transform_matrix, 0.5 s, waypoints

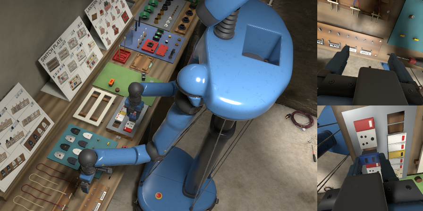R 350 9 96, 0 -1 -100, 100 -7 0, 43. L 405 456 127, 0 0 -100, 0 -100 0, 94. Base. Camera 84 985 1508, 9 -61 -79, -95 -28 11
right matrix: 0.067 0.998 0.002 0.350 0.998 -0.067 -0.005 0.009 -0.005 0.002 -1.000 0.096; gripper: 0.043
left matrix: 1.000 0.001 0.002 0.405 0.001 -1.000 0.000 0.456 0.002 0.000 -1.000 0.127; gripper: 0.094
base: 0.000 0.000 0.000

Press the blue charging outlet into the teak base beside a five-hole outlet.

right matrix: 0.068 0.998 0.002 0.351 0.998 -0.068 -0.006 0.010 -0.006 0.002 -1.000 0.088; gripper: 0.034
